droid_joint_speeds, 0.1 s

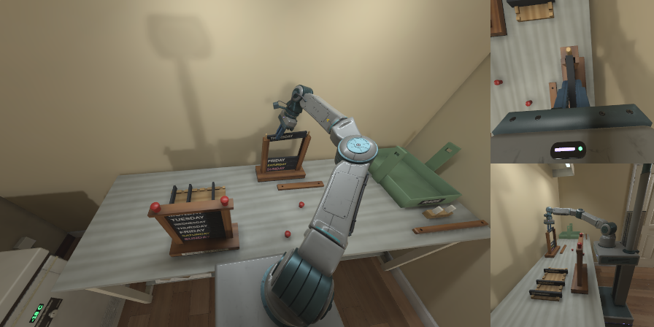R joints 48 69 84 61 131 -90 -75, 674 -125 301, 1 35 -94, 100 -3 0, 11. Torso joints 605. Base. Camera 4 139 799, 70 -10 -71, -14 -99 0

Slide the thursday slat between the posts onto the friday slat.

[0.14, 0.17, -0.01, 0.22, 0.00, 0.23, 0.01, 1.00, 0.001, 0.000, 0.000, 0.00]
